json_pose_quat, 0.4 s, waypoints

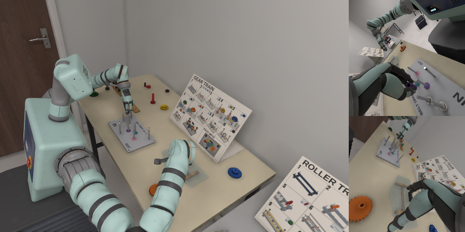R 435 -299 127, 0 0 -100, 57 82 0, 81, tips 13 -10 103, 18 89 104, 3 90 105. L 434 141 126, 0 1 -100, 5 100 1, 7, tips 13 -29 104, 20 -49 105, 6 -49 105. Base. Camera 58 -768 807, 49 65 -59, 82 -56 7
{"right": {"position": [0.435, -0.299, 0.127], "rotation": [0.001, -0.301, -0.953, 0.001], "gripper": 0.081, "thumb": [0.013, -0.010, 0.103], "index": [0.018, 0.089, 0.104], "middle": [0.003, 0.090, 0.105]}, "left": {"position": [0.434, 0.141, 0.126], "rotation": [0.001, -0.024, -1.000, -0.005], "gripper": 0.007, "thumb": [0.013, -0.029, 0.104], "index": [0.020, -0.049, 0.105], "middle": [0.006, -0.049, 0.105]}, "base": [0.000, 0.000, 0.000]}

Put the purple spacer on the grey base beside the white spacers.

{"left": {"position": [0.421, 0.113, 0.118], "rotation": [0.001, -0.101, -0.995, -0.005], "gripper": 0.000, "thumb": [0.014, -0.039, 0.101], "index": [0.019, -0.044, 0.103], "middle": [0.005, -0.044, 0.103]}}
